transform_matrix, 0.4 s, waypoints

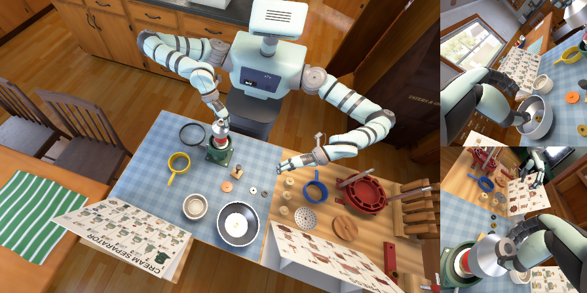R 429 -86 313, 0 -1 -100, 51 86 -1, 27, tips 13 17 104, 21 58 105, 5 57 105. L 538 201 300, 20 -28 -94, -55 76 -34, 39, tips 12 -14 104, 21 -65 105, 6 -65 105. Base. Camera 870 41 970, -45 -13 -88, -33 94 3
right matrix: -0.859 0.513 0.002 0.429 0.513 0.859 -0.007 -0.086 -0.005 -0.006 -1.000 0.313; gripper: 0.027; thumb: 0.013 0.017 0.104; index: 0.021 0.058 0.105; middle: 0.005 0.057 0.105
left matrix: -0.809 -0.552 0.200 0.538 -0.587 0.761 -0.276 0.201 0.000 -0.341 -0.940 0.300; gripper: 0.039; thumb: 0.012 -0.014 0.104; index: 0.021 -0.065 0.105; middle: 0.006 -0.065 0.105
base: 0.000 0.000 0.000

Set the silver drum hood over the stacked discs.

right matrix: -0.865 0.501 -0.004 0.425 0.501 0.865 -0.002 -0.082 0.003 -0.004 -1.000 0.285; gripper: 0.013; thumb: 0.014 0.034 0.100; index: 0.019 0.050 0.103; middle: 0.005 0.048 0.102
left matrix: -0.809 -0.552 0.200 0.539 -0.587 0.761 -0.275 0.200 0.000 -0.340 -0.940 0.300; thumb: 0.013 -0.014 0.104
